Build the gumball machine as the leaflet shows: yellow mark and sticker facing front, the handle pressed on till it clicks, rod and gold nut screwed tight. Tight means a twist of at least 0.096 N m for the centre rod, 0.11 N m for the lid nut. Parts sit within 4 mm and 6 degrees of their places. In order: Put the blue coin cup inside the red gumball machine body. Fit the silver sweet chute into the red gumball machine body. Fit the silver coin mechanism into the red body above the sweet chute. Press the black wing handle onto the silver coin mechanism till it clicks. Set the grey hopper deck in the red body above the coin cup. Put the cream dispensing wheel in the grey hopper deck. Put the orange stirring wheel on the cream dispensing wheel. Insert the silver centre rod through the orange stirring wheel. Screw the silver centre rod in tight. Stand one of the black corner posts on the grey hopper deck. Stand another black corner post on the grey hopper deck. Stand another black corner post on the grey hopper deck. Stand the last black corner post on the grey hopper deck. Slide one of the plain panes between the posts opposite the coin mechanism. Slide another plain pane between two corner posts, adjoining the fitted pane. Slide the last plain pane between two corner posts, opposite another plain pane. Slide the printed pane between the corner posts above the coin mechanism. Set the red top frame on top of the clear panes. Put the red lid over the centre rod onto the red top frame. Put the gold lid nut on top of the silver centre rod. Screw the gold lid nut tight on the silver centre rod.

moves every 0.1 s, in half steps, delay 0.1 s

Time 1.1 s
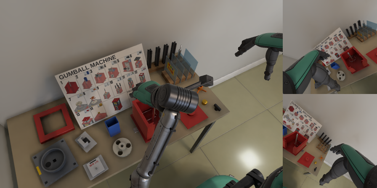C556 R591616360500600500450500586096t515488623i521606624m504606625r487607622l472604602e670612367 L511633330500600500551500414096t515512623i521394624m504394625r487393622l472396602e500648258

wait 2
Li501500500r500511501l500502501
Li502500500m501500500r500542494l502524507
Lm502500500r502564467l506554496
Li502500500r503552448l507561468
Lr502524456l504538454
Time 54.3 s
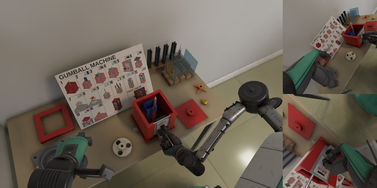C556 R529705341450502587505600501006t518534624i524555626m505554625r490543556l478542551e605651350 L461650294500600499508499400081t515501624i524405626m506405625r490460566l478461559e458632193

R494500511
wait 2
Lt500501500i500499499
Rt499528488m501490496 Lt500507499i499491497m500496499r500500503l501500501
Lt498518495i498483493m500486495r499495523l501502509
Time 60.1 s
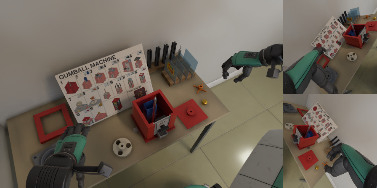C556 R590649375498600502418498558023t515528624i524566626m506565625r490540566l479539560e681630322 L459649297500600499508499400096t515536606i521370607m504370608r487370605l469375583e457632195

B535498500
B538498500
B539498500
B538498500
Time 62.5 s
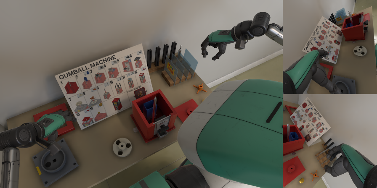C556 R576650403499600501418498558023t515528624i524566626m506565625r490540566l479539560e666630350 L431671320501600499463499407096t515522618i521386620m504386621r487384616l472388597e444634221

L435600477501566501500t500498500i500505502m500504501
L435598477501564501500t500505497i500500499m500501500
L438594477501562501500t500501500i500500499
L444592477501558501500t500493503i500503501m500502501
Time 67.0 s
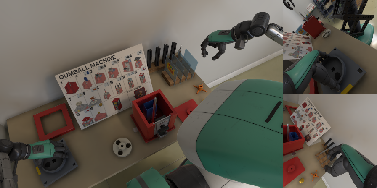C556 R576650403499600501418498558023t515528624i524566626m506565625r490540566l479539560e666630351 L408717313501600501407501462096t515513623i521397625m504401625r487406621l472405607e436643250

L517432509500494500500
L527412513500490500500
L538398519500484500500
L545392520500482500500
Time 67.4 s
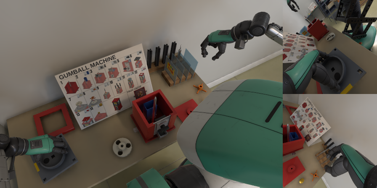C556 R576650403499600501418498558023t515528624i524566626m506565625r490540566l479539560e666630351 L411704314501600501409501459096t514513623i521397625m504401625r487406621l472405607e436639245

L551388523500480500500
L552386524500480500500
L552388524500480500500
L552390524500480500500e502478487
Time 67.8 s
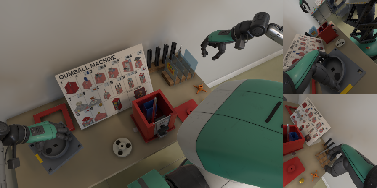C556 R576650403499600501418498558023t515528624i524566626m506565625r490540566l479539560e666630351 L421681319500600501415501447096t514513623i521397625m504401625r487406621l472405607e438635237

L556398526500480500500
L563406527501478499500
L573428532500472497500
L585446537499468499500t503464505i498517503
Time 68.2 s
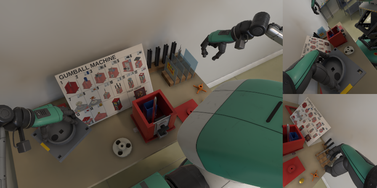C556 R576650403499600501418498558023t515528624i524566626m506565625r490540566l479539560e666629350 L433661324500600501424500435096t514513623i521397625m504401625r487406621l472405607e438631235

L597470545500464500500
L609486550501460499500
L614494550501458499500
L616496552501458499500e491482534
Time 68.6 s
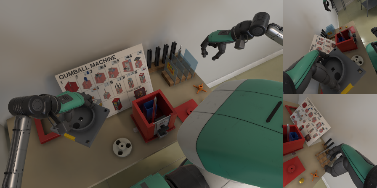C556 R576650403499600501418498558023t515528624i524566626m506565625r490540566l479539560e666629350 L452654333500600500444500417096t516513623i520397625m504401625r487406621l472405607e438630236

L616498552503458500500e490474549
L616498552503458500500e491470571
L616500552501458499500e495466589
L614498553501458499500t500464504i500517503e505454608
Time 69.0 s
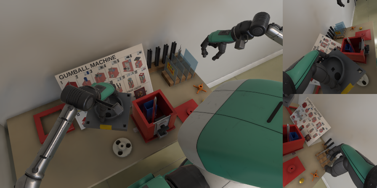C556 R576650403499600501418498558023t515528624i524566626m506565625r490540566l479539560e666629350 L476654344500600500471500404096t516513623i520397625m504401625r487406621l472405607e436625247

L614498553500458500500e517444623
L613498552500458500500
L607500549503460500500
L596506543503464500500
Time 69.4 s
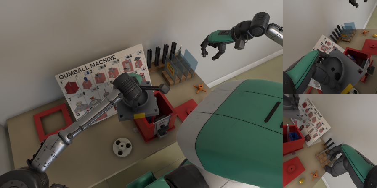C556 R576650403499600501418498558023t515528624i524566626m506565625r490540566l479539560e666630351 L500654355500600499501499400096t515512623i521397625m504401625r487406621l472405607e440615272

L573510532501472499500
L549512522501482499500
L524512510501490499500e521492530
L508510503e510492510
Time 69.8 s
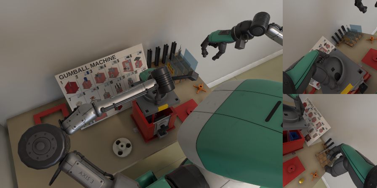C556 R576650403499600501418498558023t515528624i524566626m506565625r490540566l479539560e666630351 L516656363500600500521500402096t515512623i521397625m504401625r487406621l472405607e449609291

Le504496501
hold
hold
hold
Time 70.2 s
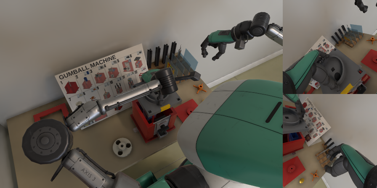C556 R576650403499600501418498558023t515528624i524566626m506565625r490540566l479539560e666630351 L517658363500600500523500403096t515512623i521397625m504401625r487406621l472405607e451608293

hold
L500502500
L499506501500500497500
L499508501501500496500
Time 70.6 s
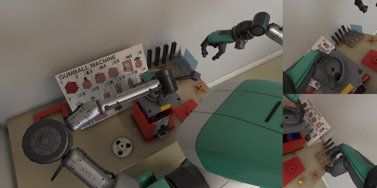C556 R576650403499600501418498558023t515528624i524566626m506565625r490540566l479539560e666630351 L517658363500600501523500403096t515512623i521397625m504401625r487406621l472405607e451608292

L499508501501498496500
L500508500501498496500
L501508501
L500510500501500499500
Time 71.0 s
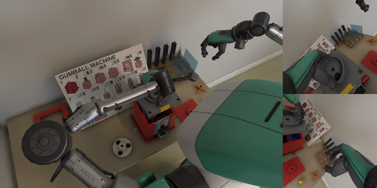C556 R576650403499600501418498558023t515528624i524566626m506565625r490540566l479539560e666630351 L517660364503600501524500403096t515512623i521397625m504401625r487406621l472405607e450610292

L500510500
L500510500
L501508499
L501510499
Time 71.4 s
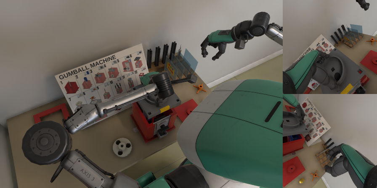C556 R576650403499600501418498558023t515528624i524566626m506565625r490540566l479539560e666630351 L517662364504600502524501403096t515512623i521397625m504401625r487406621l472405607e449611292

L501508499
L500506500
L500504500
hold
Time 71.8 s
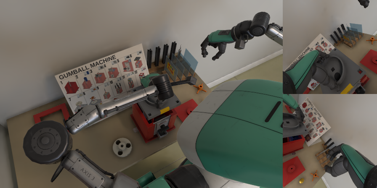C556 R576650403499600501418498558023t515528624i524566626m506565625r490540566l479539560e666630351 L517665364504600502524501403096t515512623i521397625m504401625r487406621l472405607e449612293

hold
hold
L500502497t500465504i499516503m501511500
L500508497
L501518499
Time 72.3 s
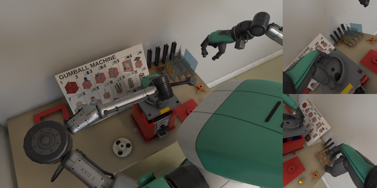C556 R576650403499600501418498558023t515528624i524566626m506565625r490540566l479539560e666630351 L517665364504600502524501403096t515512623i521397625m504401625r487406621l472405607e449613293

L500526500
L501536499
L501540499e497516506
L501538499e500510506
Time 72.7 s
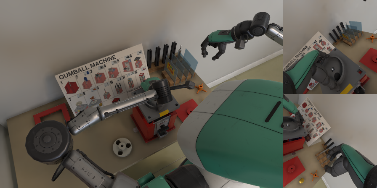C556 R576650403499600501418498558023t515528624i524566626m506565625r490540566l479539560e666630351 L517671364504600502524501403096t514512623i521397625m504401625r487406621l472405607e449615294

L500534497501502499500
L500528497
L500524497
L501516499
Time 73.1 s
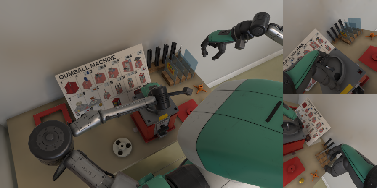C556 R576650403499600501418498558023t515528624i524566626m506565625r490540566l479539560e666630350 L517679364504600502523501403096t514512623i521397625m504401625r487406621l472405607e448618295

L501510499t502465504
L501506499
L501504499
hold
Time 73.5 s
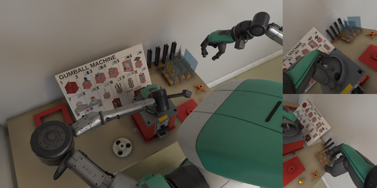C556 R576650403499600501418498558023t515528624i524566626m506565625r490540566l479539560e666630351 L517682364504600503523501403096t514512623i520397625m504401625r487406621l472405607e448620295

hold
hold
L501502499499498501500t503465504
L503504500497498503500
L503506500497498506500
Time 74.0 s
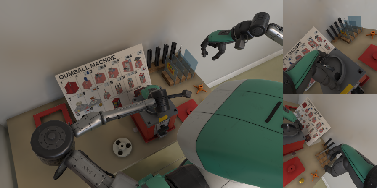C556 R576650403499600501418498558023t515528624i524566626m506565625r490540566l479539560e666630350 L517682364504600502525501403096t515512623i521397625m504401625r487406621l472405607e448620295

hold
L500502500497500503500
hold
hold
